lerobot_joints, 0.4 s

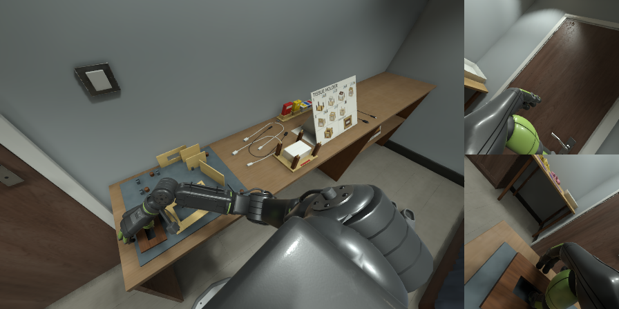R joints 30 13 -46 92 52 -62 -45, 446 59 32, 22 13 -97, 7 99 15, 39, tips 15 20 124, 24 74 125, 6 73 125, -10 40 66, -22 39 59. L joints -48 11 74 143 108 -25 32, 255 438 387, 90 -44 0, -42 -85 -33, 96, tips 15 12 123, 21 -106 124, 4 -106 125, -13 -107 122, -28 -104 102. Torso joints 421. Base. Head -40 45. Camera 82 -51 632, 54 -45 -71, -64 -77 0
{"right_j1.pos": 29.6, "right_j2.pos": 12.8, "right_j3.pos": -45.8, "right_j4.pos": 92.3, "right_j5.pos": 51.8, "right_j6.pos": -61.8, "right_j7.pos": -45.4, "right_grip.pos": 40, "right_thumb_x.pos": 15.0, "right_thumb_y.pos": 19.9, "right_thumb_z.pos": 124.3, "right_index_x.pos": 23.9, "right_index_y.pos": 73.7, "right_index_z.pos": 125.2, "right_middle_x.pos": 6.2, "right_middle_y.pos": 73.4, "right_middle_z.pos": 125.0, "right_ring_x.pos": -10.0, "right_ring_y.pos": 40.2, "right_ring_z.pos": 66.5, "right_little_x.pos": -21.8, "right_little_y.pos": 39.1, "right_little_z.pos": 59.3, "left_j1.pos": -47.6, "left_j2.pos": 11.2, "left_j3.pos": 74.2, "left_j4.pos": 142.9, "left_j5.pos": 107.8, "left_j6.pos": -24.9, "left_j7.pos": 31.9, "left_grip.pos": 100, "left_thumb_x.pos": 15.0, "left_thumb_y.pos": 12.0, "left_thumb_z.pos": 123.1, "left_index_x.pos": 21.1, "left_index_y.pos": -105.6, "left_index_z.pos": 124.2, "left_middle_x.pos": 4.0, "left_middle_y.pos": -106.2, "left_middle_z.pos": 125.3, "left_ring_x.pos": -12.6, "left_ring_y.pos": -106.9, "left_ring_z.pos": 121.5, "left_little_x.pos": -28.1, "left_little_y.pos": -104.4, "left_little_z.pos": 102.2, "t1.pos": 421.2, "forward.pos": 0.0, "left.pos": 0.0, "turn_left.pos": 0.0, "pan.pos": -40.0, "tilt.pos": 45.4}

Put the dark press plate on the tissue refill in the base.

{"right_j1.pos": 29.5, "right_j2.pos": 12.9, "right_j3.pos": -45.8, "right_j4.pos": 92.3, "right_j5.pos": 51.8, "right_j6.pos": -61.5, "right_j7.pos": -45.6, "right_grip.pos": 31, "right_thumb_x.pos": 15.0, "right_thumb_y.pos": 24.9, "right_thumb_z.pos": 124.3, "right_index_x.pos": 23.9, "right_index_y.pos": 69.7, "right_index_z.pos": 125.2, "right_middle_x.pos": 6.2, "right_middle_y.pos": 69.4, "right_middle_z.pos": 124.9, "right_ring_x.pos": -10.0, "right_ring_y.pos": 40.2, "right_ring_z.pos": 66.6, "right_little_x.pos": -21.6, "right_little_y.pos": 39.1, "right_little_z.pos": 59.2, "left_j1.pos": -47.6, "left_j2.pos": 11.2, "left_j3.pos": 74.2, "left_j4.pos": 142.9, "left_j5.pos": 107.8, "left_j6.pos": -24.9, "left_j7.pos": 31.8, "left_grip.pos": 100, "left_thumb_x.pos": 15.0, "left_thumb_y.pos": 11.9, "left_thumb_z.pos": 123.1, "left_index_x.pos": 21.1, "left_index_y.pos": -105.6, "left_index_z.pos": 124.2, "left_middle_x.pos": 4.0, "left_middle_y.pos": -106.2, "left_middle_z.pos": 125.3, "left_ring_x.pos": -12.6, "left_ring_y.pos": -106.9, "left_ring_z.pos": 121.5, "left_little_x.pos": -28.2, "left_little_y.pos": -104.4, "left_little_z.pos": 102.2, "t1.pos": 421.2, "forward.pos": -0.1, "left.pos": -0.1, "turn_left.pos": 0.0, "pan.pos": -40.0, "tilt.pos": 45.4}
